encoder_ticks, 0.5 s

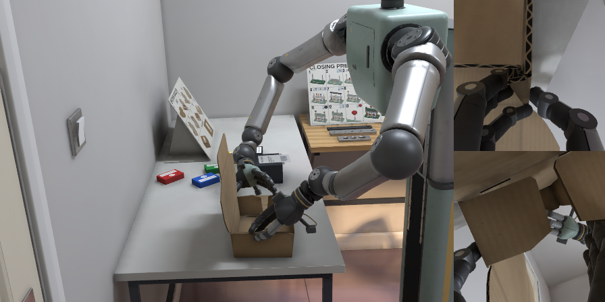R joints 53 48 -107 87 6 42 -23, 453 -59 877, 4 97 -22, -93 11 34, 117, tips 0 -61 141, 23 73 147, 0 73 147, -23 74 146. L joints 55 57 -118 123 31 -55 -24, 470 179 871, 72 -14 -68, 23 97 4, 16, tips 0 7 143, 23 -16 149, 0 -27 147, -23 -2 142. Torso joints 824. Base. Camera 657 1471 1598, -8 -94 -34, -99 11 -6
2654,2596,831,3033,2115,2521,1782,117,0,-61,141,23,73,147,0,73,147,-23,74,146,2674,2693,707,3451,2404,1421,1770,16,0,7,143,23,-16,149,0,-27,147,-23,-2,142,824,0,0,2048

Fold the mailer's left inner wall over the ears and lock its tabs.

2653,2598,830,3040,2114,2516,1781,118,0,-62,140,23,73,147,0,74,147,-23,74,146,2665,2682,707,3426,2376,1423,1793,2,0,2,141,23,-7,146,0,-27,147,-23,-6,145,822,0,0,2048
